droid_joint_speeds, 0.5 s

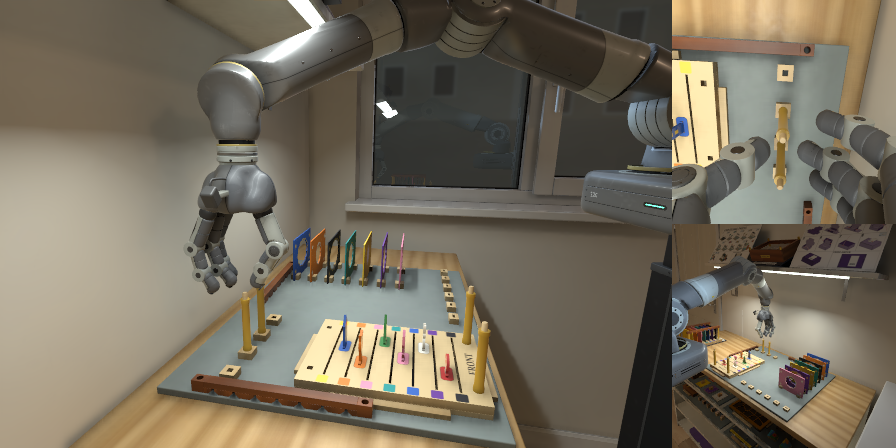R joints 8 63 26 57 -47 77 8, 782 48 156, 0 0 -100, 97 -24 0, 24, tips 0 -25 175, 30 37 178, 0 23 178, -30 37 178. Torso joints 834. Base. Camera 652 612 361, -3 -98 -21, -100 3 1

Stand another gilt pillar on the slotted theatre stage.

[-0.01, 0.09, -0.02, 0.01, 0.02, -0.12, 0.06, 0.84, 0.000, 0.000, 0.000, 0.000, 0.000, 0.000, 0.000, 0.000, 0.000, 0.000, 0.000, 0.000, 0.000, 0.000, 0.000, 0.000]
